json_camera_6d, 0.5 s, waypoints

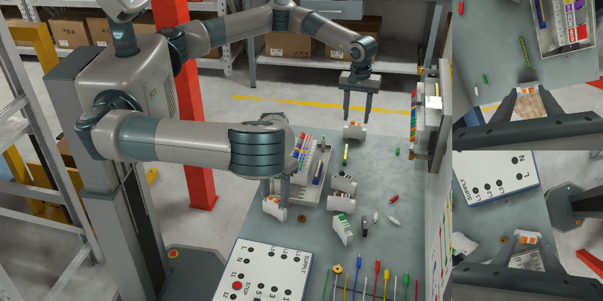R 146 140 1293, 9 79 61, -72 -37 59, 58. L 457 -115 1534, 9 79 60, -91 -18 37, 58. Base. Camera 977, -9 -79 -61
{"right": {"position": [0.146, 0.140, 1.293], "rotation": [-0.691, 0.490, -0.531, -0.717, -0.375, 0.588], "gripper": 0.058}, "left": {"position": [0.457, -0.115, 1.534], "rotation": [-0.404, 0.585, -0.704, -0.910, -0.178, 0.375], "gripper": 0.058}, "base": [0.000, 0.000, 0.000]}

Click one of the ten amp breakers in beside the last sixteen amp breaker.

{"right": {"position": [0.147, 0.148, 1.298], "rotation": [-0.692, 0.490, -0.531, -0.717, -0.374, 0.589], "gripper": 0.058}, "left": {"position": [0.457, -0.115, 1.534], "rotation": [-0.404, 0.585, -0.704, -0.910, -0.178, 0.375], "gripper": 0.058}, "base": [0.000, 0.000, 0.000]}
